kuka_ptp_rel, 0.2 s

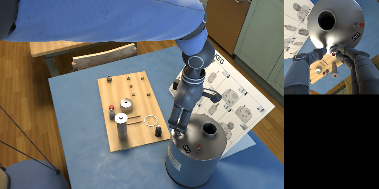R joints 121 26 -139 90 -56 28 -78, 871 -245 244, 0 0 -100, -67 -75 0, 28, tips 0 -26 177, 15 25 179, -15 25 178. Torso joints 785. Base. Camera 651 -658 845, 13 67 -73, 98 -19 0

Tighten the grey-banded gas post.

PTP_REL {A1 1.91, A2 -1.97, A3 -4.19, A4 0.66, A5 4.32, A6 1.82, A7 -19.89}
